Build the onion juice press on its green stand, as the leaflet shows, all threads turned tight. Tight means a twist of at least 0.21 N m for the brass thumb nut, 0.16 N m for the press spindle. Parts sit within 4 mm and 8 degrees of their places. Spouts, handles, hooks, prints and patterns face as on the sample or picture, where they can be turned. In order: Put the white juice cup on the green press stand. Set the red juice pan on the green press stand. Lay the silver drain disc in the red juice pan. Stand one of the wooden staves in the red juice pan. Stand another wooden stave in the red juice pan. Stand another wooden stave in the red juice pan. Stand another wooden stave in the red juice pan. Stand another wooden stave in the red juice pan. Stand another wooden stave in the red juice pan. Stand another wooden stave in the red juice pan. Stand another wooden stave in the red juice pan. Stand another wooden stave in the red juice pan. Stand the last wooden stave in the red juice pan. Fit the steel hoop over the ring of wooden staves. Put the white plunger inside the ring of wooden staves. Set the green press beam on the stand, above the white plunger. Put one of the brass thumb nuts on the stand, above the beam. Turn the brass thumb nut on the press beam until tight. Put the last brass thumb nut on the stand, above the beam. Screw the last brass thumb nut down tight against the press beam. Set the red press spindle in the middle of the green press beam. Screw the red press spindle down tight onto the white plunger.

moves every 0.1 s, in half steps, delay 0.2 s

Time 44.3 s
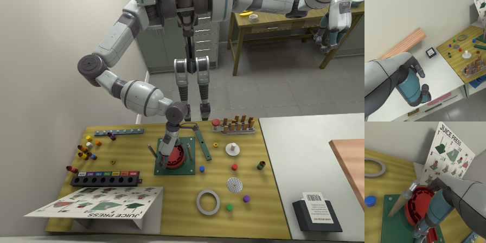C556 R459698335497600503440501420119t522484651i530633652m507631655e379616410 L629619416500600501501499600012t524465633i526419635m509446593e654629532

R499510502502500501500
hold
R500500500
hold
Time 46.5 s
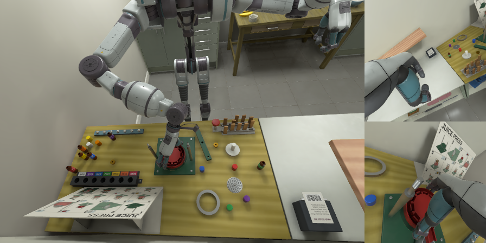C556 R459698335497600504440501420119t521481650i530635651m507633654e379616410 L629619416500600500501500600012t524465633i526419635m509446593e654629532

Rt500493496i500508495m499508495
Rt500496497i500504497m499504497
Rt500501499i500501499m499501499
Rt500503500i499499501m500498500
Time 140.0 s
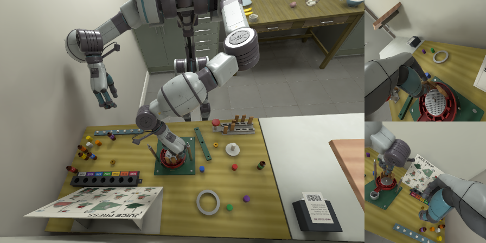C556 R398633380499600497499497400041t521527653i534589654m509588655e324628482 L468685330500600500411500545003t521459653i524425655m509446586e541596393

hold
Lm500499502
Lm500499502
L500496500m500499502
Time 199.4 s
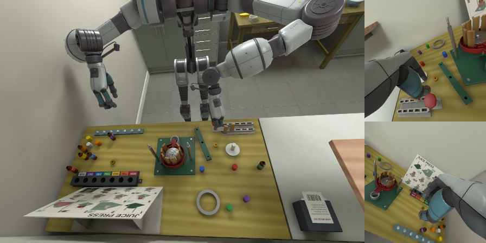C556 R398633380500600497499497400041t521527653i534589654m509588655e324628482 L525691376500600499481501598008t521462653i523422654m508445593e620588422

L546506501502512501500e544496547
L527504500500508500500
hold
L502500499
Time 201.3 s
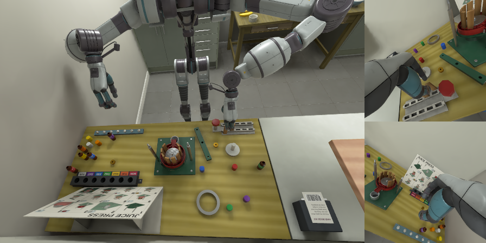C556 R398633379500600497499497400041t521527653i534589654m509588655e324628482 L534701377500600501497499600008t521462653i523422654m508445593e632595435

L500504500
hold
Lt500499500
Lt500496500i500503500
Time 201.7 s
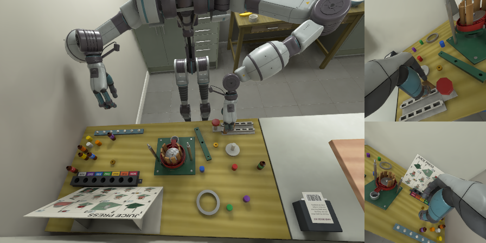C556 R398633380500600497499497400041t521527653i534589654m509588655e324628482 L534702377500600500497500600008t521462653i523422654m508445593e632596435

hold
Lt500496500i501504500
Lt500496500i501504500
hold
Lt500496500i500504500
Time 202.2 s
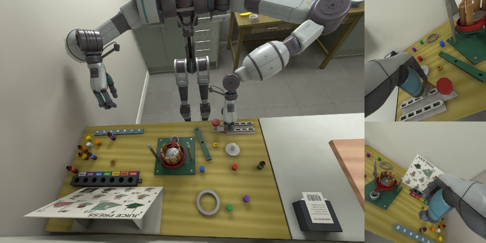C556 R398633379500600497499497400041t521527653i534589654m509588655e324628482 L534702377500600500497500600001t522457653i524426655m508445593e632596435

Li500504500
Lt500496500i500504500
Lt500497499i500503499m500500499
Lt501491497i502508497m501501496
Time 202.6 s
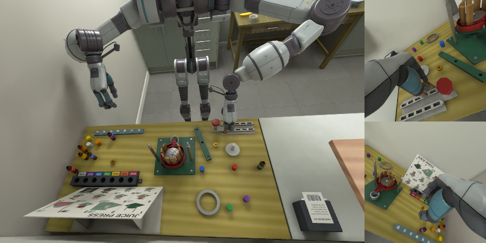C556 R398633379500600497499497400041t521527653i534589654m509588655e324628482 L534702377500600500497500600000t522454654i524429655m508445593e632596435

Lt501487495i502512495
Lm500500496
Lt501487496i502513496m500500496
Lm500500496
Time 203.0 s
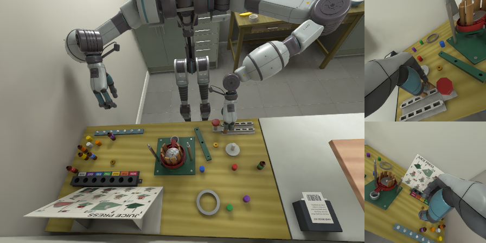C556 R398633379500600497499497400041t521527653i534589654m509588655e324628482 L534702377500600500497500600000t522453653i524430654m509446589e632596435

Lm500500496
hold
L500498500i502513495m500500496
L500490500
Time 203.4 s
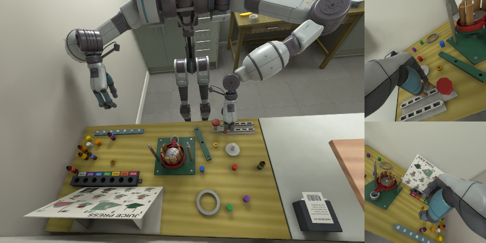C556 R398633379500600497499497400041t521527653i534589654m509588655e324628482 L534702377500600500497500600000t521453653i525430655m509446584e632596435

L500480500m500500497
L500472500m500499497
L500466500e505478506
L500460500e505474506
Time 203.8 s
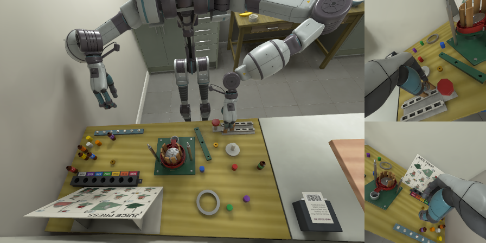C556 R398633379500600497499497400041t521527653i534589654m509588655e324628482 L534698377500600500497500600000t521453653i525430655m509445580e633594436

L500450500e508470509
L496428499e509462513
L489408495500498500500e504452507
L457410483500494500500e473452473
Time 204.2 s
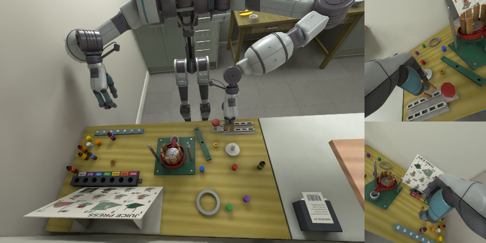C556 R398633379500600497499497400041t521527653i534589654m509588655e324628482 L533684376500600500497500600000t521453653i525430655m509445579e635588438

L425434473502490499500e437462433
L397462460502486499500e406474405
L386492457501482498500e388490395
L384506456500482500500e378502400
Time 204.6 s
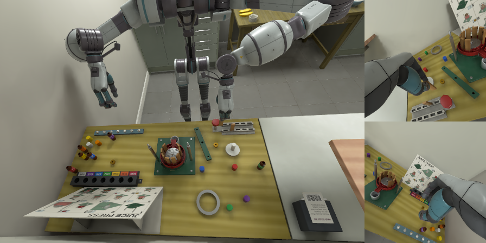C556 R398633380499600497499497400041t521527653i534589654m509588655e325628482 L520672371500600501490499600000t521453653i525430655m509445579e623580427

L384500456498484499500e378502413
L387500459500484500500e375506424
L387504459500482500500e374512433
L386502457498482501500e373512443
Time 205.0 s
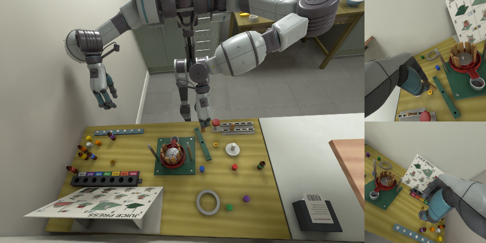C556 R398633379499600497499497400041t521527653i534589654m509588655e325628481 L492673361500600501476499597000t521453653i525430655m509445579e597581407

L385506459498484499500e375516452
L391502461498484499500e380516462
L400500463498486499500e389514473
L417506471499488502500e408516480
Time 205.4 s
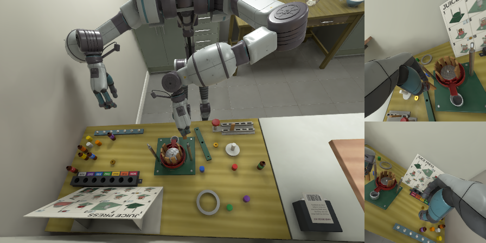C556 R398633379499600497499497400041t521527653i534589654m509588655e324628481 L471674353500600501465499594000t521453653i525430655m509445579e570583396

L436510476498490501500
L465520485
L486524492498498499500
L499518498
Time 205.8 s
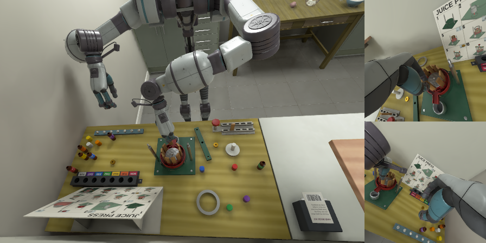C556 R398633380500600497499497400041t521527653i534589654m509588655e324628482 L456676348501600501458500591000t521453653i525430655m509445579e554587393

L500506500499500502500
hold
hold
hold
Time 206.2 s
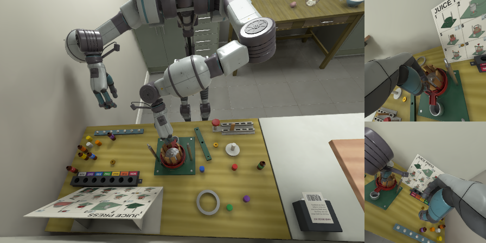C556 R398633379500600497499497400041t521527653i534589654m509588655e324628482 L456678347500600500458500591000t521453653i525430655m509445579e553589393

L500502500
L500504500
Lt503487496
L500502500
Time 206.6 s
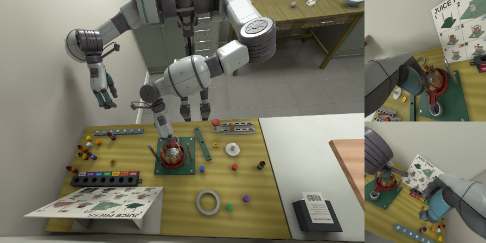C556 R398633379500600497499497400041t521527653i534589654m509588655e324628482 L456679348500600500458500591000t521453653i525430655m509445579e553589393

hold
hold
hold
L501504498
L501510498500502500500
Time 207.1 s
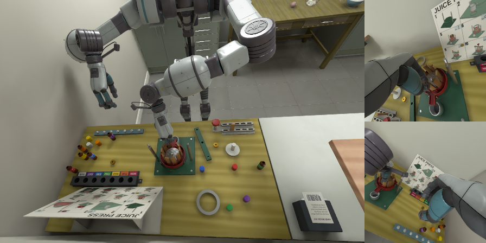C556 R398633379500600497499497400041t521527653i534589654m509588655e324628482 L456679348500600500458500591000t522453653i525430655m509445579e553589393

L501512498
L500512500
L500512500
L500512500
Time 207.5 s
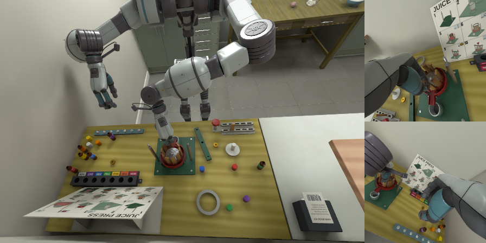C556 R398633379500600497499497400041t521527653i534589654m509588655e324628482 L456681347500600500459500591000t522453653i525430655m509445579e553591393

L500510500e496500501
L500510500e496498501
L500510500
L502514501
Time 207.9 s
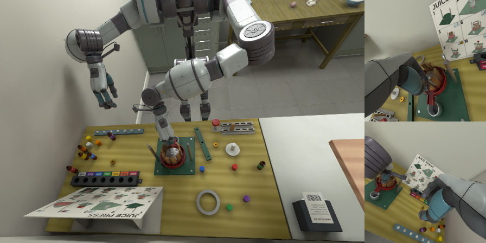C556 R398633379500600497499497400041t521527653i534589654m509588655e324628482 L456684347500600500459500591000t522453653i525430655m509445579e552591393

hold
L500496500
L500492500
hold
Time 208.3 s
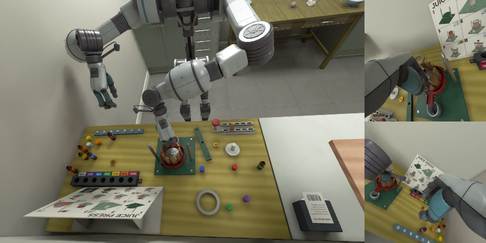C556 R398633379500600497499497400041t521527653i534589654m509588655e324628482 L456684347500600500459500591000t522453653i525431654m509445579e552592393

R500500500
hold
hold
L501494498
L501496498
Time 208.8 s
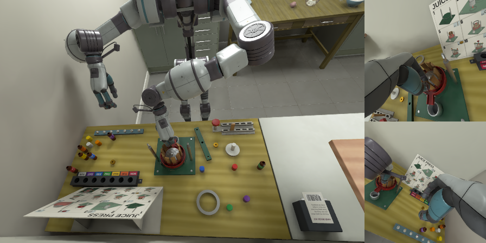C556 R398633379500600497499497400041t521527653i534589654m509588655e324628482 L456684347500600500459500591000t522453653i525431654m509445579e553592393

L500502500
L499508502
L500506500
hold
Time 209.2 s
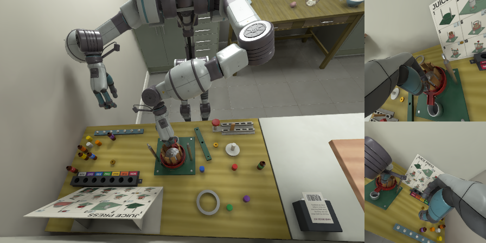C556 R398633379500600497499497400041t521527653i534589654m509588655e324628482 L456684347500600500459500591000t522453653i525431654m509445579e553592393

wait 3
Lt501490497i501508497
Lt500497499i500502499
Lt500501500i500499500
hold
Lt500501500
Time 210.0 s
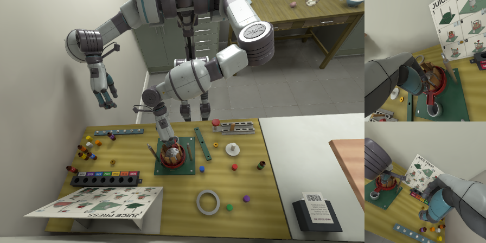C556 R398633379500600497499497400041t521527653i534589654m509588655e324628482 L456684347500600500459500591000t521454653i524429655m509445579e553592393

Lt500501500i500499500
Lt501503500i500497500
Lt501504500i500496500
Li499498500m500500502
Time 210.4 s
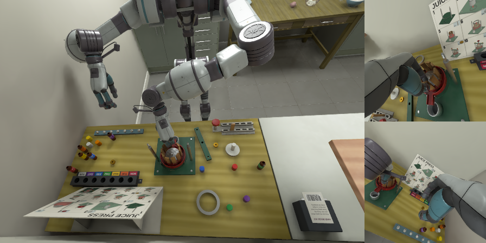C556 R398633379500600497499497400041t521527653i534589654m509588655e324628482 L456684347500600500459500591000t522456653i524428655m509445579e553592393

Lt499502500m500501506
Li499499500m500501505
Lm500501508
Lm500500506
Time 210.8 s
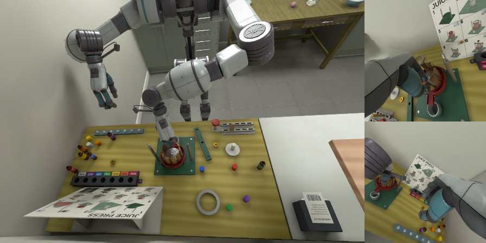C556 R398633379500600497499497400041t521527653i534589654m509588655e324628482 L456684347500600500459500591003t521459653i524425655m509446584e553592393

Lm500499505
L500496500t500503500i500498500m500500503
L500476500m500500503
L505456504
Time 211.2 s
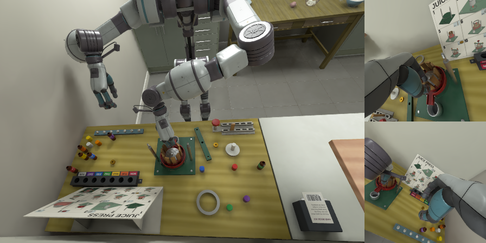C556 R398633379500600497499497400041t521527653i534589654m509588655e324628482 L456683347500600500459500591005t521461653i524423655m509446591e553592393

L523438520m500500502e532456505
L545442539500504500500e555454511
L572474558500506500500e579472516
L591514572500506500500e594496520
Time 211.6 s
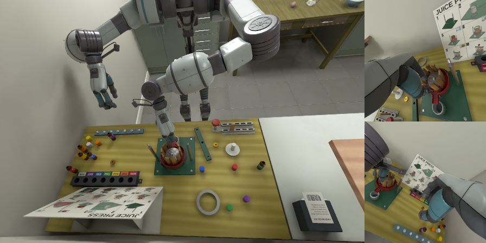C556 R398633379500600497499497400041t521527653i534589654m509588655e324628482 L461673351500600500460500591007t521462653i524422655m509446593e560584394

L601534573501506498500e599506524
L603534567502508499500e600506530
L605534559502508499500e605506538
L612532553502508501500e609508546
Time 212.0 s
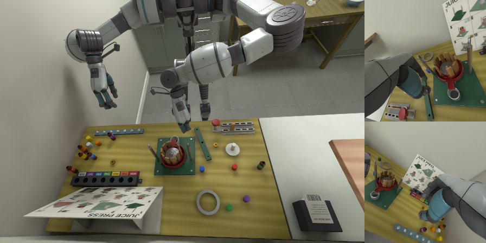C556 R398633379500600497499497400041t521527653i534589654m509588655e324628482 L484678367500600499465501594007t521462653i524422655m509446593e580584400

L616530544500506500500e613506553
L619530534501506498500e613506561
L622528526502508499500e614506572
L621528522502508499500e613506582
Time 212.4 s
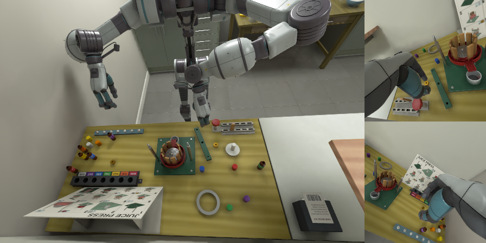C556 R398633379500600497499497400041t521527653i534589654m509588655e324628482 L509684376500600499470501595007t521462653i524422655m509446593e604586411

L616528518500506500500e604508586
L607520512500506500500e593504587
L593520511e577506578
L575516506500504500500e564522572
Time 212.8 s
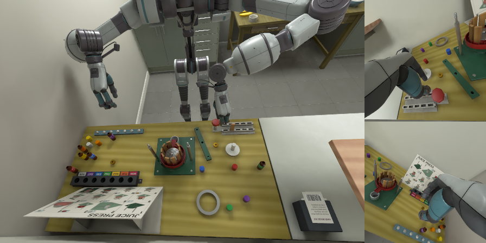C556 R398633379500600497499497400041t521527653i534589654m509588655e324628482 L533690380500600500475500597007t521462653i524422655m509446593e627587429

L554510502e550530561
L537508501501502498500e531522541
L517502499
L504502501
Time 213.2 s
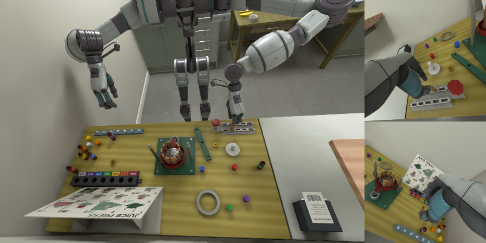C556 R398633379500600497499497400041t521527653i534589654m509588655e324628482 L543691380500600500477500597007t521462653i524422655m509446593e638592442

hold
hold
hold
hold
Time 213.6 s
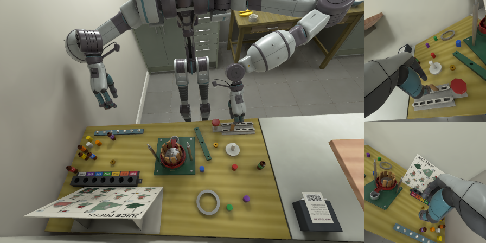C556 R398633379500600497499497400041t521527653i534589654m509588655e324628482 L544692380501600500477500597007t521462653i524422655m509446593e638592443

hold
hold
L501512498499512502500
L501526498499520502500
L502536499500518500500
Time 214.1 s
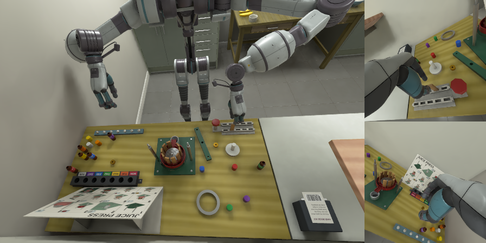C556 R398633379500600497499497400041t521527653i534589654m509588655e325628482 L543692380500600500480500598007t521462653i524422655m509446593e639592443

L502540499500512500500
L501534498e497512497
L500526500e495508494
L498514499e497504497
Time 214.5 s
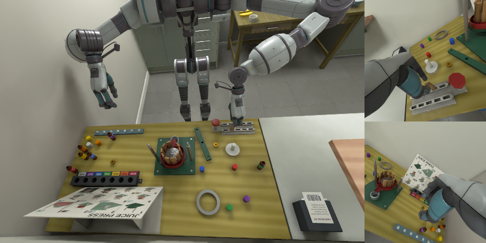C556 R398633379500600497499497400041t521527653i534589654m509588655e324628482 L544700380500600500490500599007t521462653i524422655m509446593e639595444

Le500504500
hold
Lt500498500i500501500
Lt500495500i500504500
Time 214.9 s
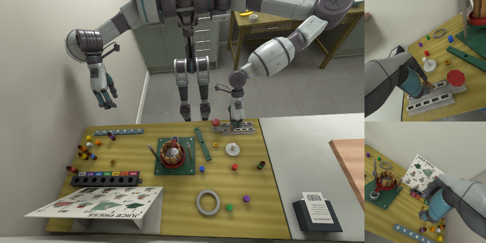C556 R398633379500600497499497400041t521527653i534589654m509588655e324628482 L544702380500600500490500599007t521462653i524422655m509446593e639596443

hold
Lt500496500i500505500
Lt500496500i501504500
Lt500496500i501505500
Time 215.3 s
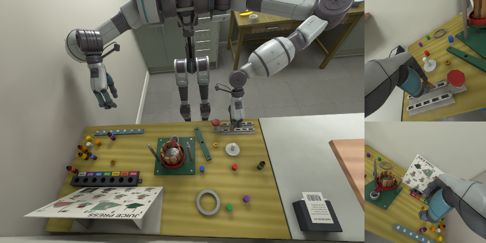C556 R398633379500600497499497400041t521527653i534589654m509588655e325628482 L544702380500600500490500599001t521457653i524426655m509446593e639596443

Lt500496500i501505500
Lt500499499i500502499
Lt501493497i501506497m500500498
Lt501488496i501511496m500501496
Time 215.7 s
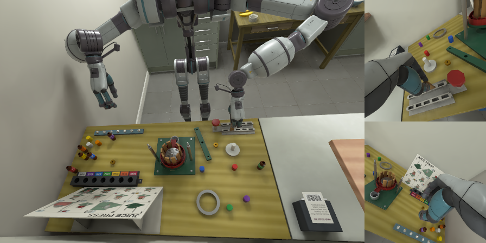C556 R398633379500600497499497400041t521527653i534589654m509588655e325628482 L544702380500600500490500599000t521455654i525430655m509446593e639596444

Lt501487496i502513496
Lm500500496
Lm500500496
Lm500500496
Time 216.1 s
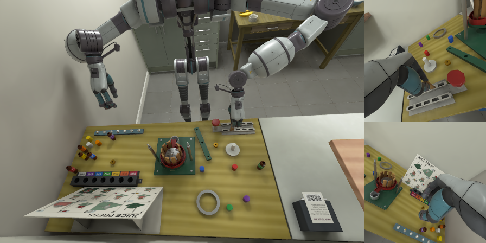C556 R398633379500600497499497400041t521527653i534589654m509588655e325628482 L544702380500600500490500599000t521453653i524431655m509447589e639596443

Lm500500496
L500498500
L500490500t502487496m500500496
L500480500
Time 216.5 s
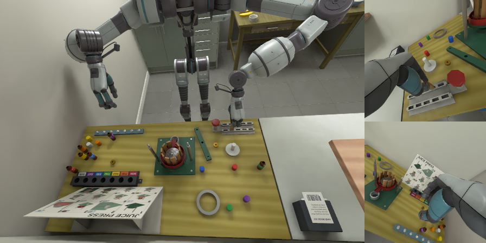C556 R398633379500600497499497400041t521527653i534589654m509588655e325628482 L544702380500600500490500599000t521454653i525431655m509446584e639596444

L500472500
L500466500m500499498e506480508
L499458502e507476511
L498448499e509474513
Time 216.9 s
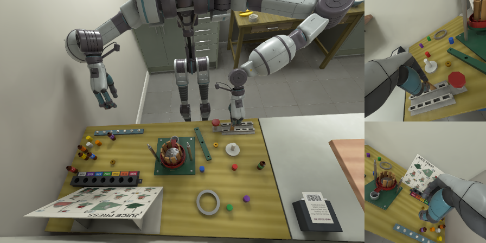C556 R398633379500600497499497400041t521527653i534589654m509588655e325628482 L544697380500600500489500599000t521453653i525431655m509446580e640593445

L492426498500502500500m500499499e507466511
L479406494e499456502
L442416484500506500500e471456464
L404438471500510500500e441460426
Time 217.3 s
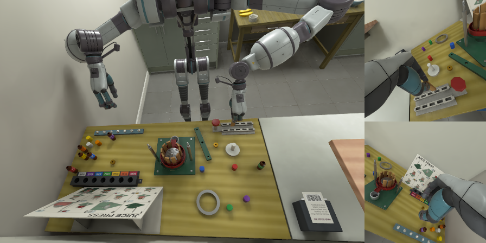C556 R398633379500600497499497400041t521527653i534589654m509588655e324628482 L542681380500600499490501600000t521453653i525431655m509445579e641587447

L385458467502514499500e422466407
L379460463502514499500e417468410
L383460465500512500500e412470417
L385460467499512502500e412472425
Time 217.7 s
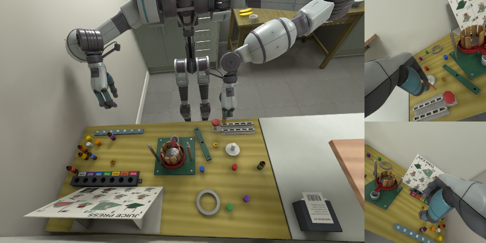C556 R398633379500600497499497400041t521527653i534589654m509588655e325628482 L520670373500600500499500600000t521453653i525431655m509445579e626579430

L386458470499514502500e412472433
L386458470500514500500e408472439
L385460467498512499500e407476442
L383464465498512501500e407480449
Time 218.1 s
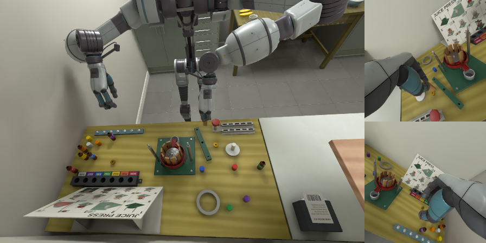C556 R398633380499600497499497400041t521527653i534589654m509588655e325628482 L495661366500600500509500600000t521453653i525431655m509445579e607572414

L385480459499512502500e406492453
L393500453499512502500e406506457
L421538449499508502500e424528462
L453572448e444550471
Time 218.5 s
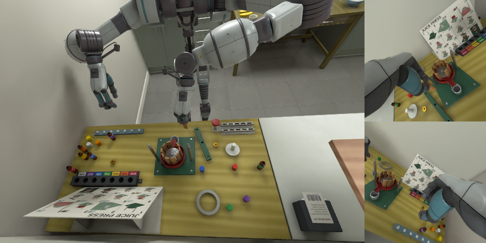C556 R398633379499600497499497400041t521527653i534589654m509588655e325628482 L473657359500600500517500599000t521453653i525431655m509445579e585570404

L477584458e465556479
L490572470e479548487
L498558485e490538493
L501542496
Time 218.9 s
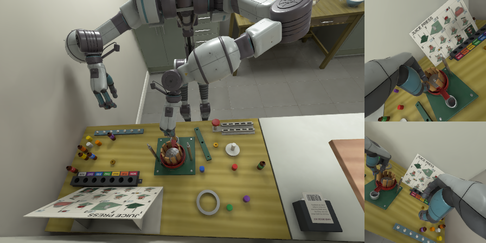C556 R398633379500600497499497400041t521527653i534589654m509588655e324628482 L463670349500600501519499598000t521453653i525431655m509445579e576579399

L502520501
hold
hold
hold
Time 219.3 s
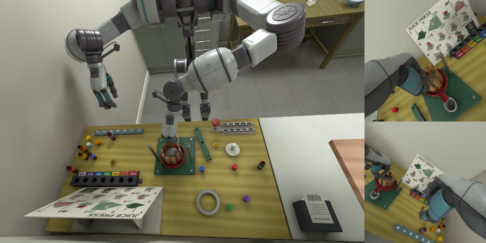C556 R398633380500600497499497400041t521527653i534589654m509588655e324628482 L463677348500600500519500598000t521453653i525431655m509445579e575583398

L501508498496502501500
L501514496491502502500
hold
L500502500
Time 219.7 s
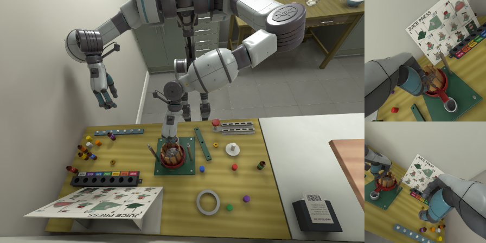C556 R398633379500600497499497400041t521527653i534589654m509588655e325628482 L463679347499600497520503598000t521453653i525431655m509445579e576585398

hold
hold
hold
L499504502
